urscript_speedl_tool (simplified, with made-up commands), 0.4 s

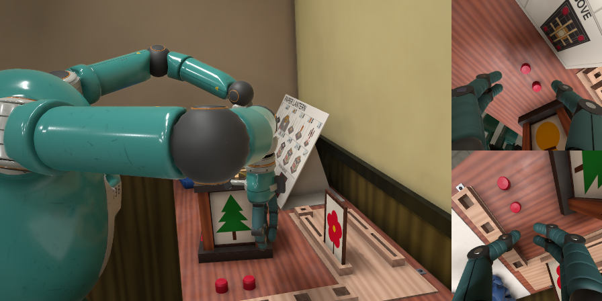R 42 407 767, -1 100 1, 31 0 95, 20, tips 0 -19 144, 12 18 146, -12 18 146. L 27 407 1169, 0 100 1, 80 0 -60, 80, tips 0 49 146, 12 -48 147, -12 -48 147. Base. Camera 506, -2 27 96, 100 9 0

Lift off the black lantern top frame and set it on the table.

right: speedl(in_tool([-0.182, 0.165, -0.200, -0.02, 0.00, 1.32]), a=5)
right: rq_move(207)
right: set_thumb([0.000, 0.000, 0.000])
right: set_index([0.000, 0.000, 0.000])
right: set_middle([0.000, 0.000, 0.000])
left: speedl(in_tool([-0.056, 0.028, -0.211, 0.01, 0.00, 0.69]), a=5)
left: rq_move(0)
left: set_thumb([0.000, 0.042, -0.001])
left: set_index([0.000, -0.037, -0.002])
left: set_middle([0.000, -0.036, -0.001])
set_base([0.000, 0.000, 0.000])
